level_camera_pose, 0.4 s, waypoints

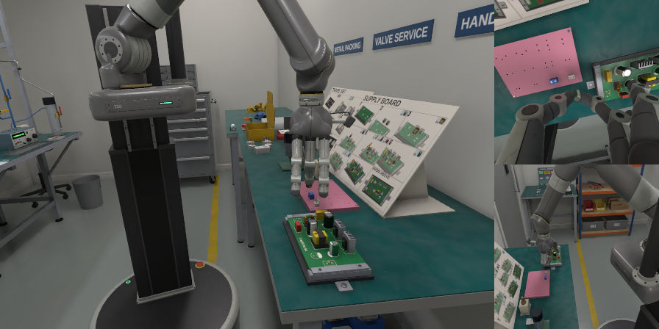R 147 259 675, -1 100 -5, -20 -5 -98, 10, tips 0 -17 175, 30 98 176, 0 16 178, -30 107 171. Base. Camera 1159, -1 31 95, 100 4 0
R537565419499600495480495402010t500500500i500500500m500500500r500500500 B500500500

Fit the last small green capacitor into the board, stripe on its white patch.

R533563392502600495531494405000t500515494m500477490
